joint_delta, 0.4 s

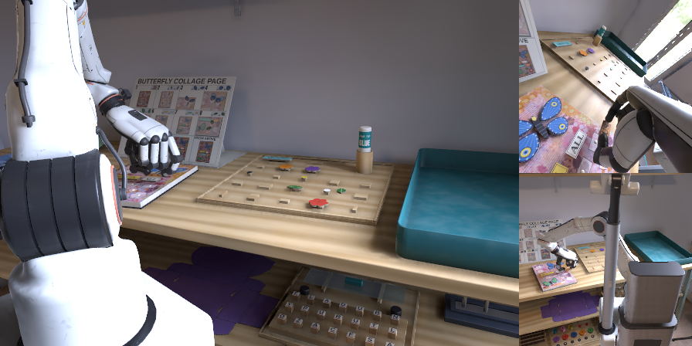R joints -61 29 92 -61 101 105, 418 395 42, 0 -1 -100, 43 -90 1, 17, tips 24 40 155, 24 93 157, 9 64 89, -14 60 79, -31 59 72. Torso joints 401. Base. Camera -88 -465 353, 69 66 -31, 68 -73 -4

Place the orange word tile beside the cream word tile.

R484530478513490518485t501504498i500495498m500500500r500500500l501500500
